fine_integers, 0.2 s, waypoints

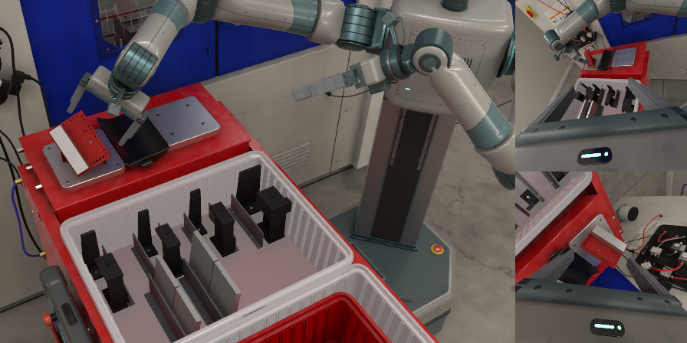R 535 -780 326, -15 -51 -85, 1 -86 52, 128. L 499 -286 508, -8 -83 -56, -88 32 -34, 128. Camera 1586 -179 1286, -71 -14 -69, -24 97 4
53505,-77978,32572,25906,-472,-1981,12800,49863,-28557,50776,11831,-20590,10277,12800

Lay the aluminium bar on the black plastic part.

56563,-79952,30946,24858,-2880,-1278,12800,49850,-28572,50777,11820,-20588,10272,12800
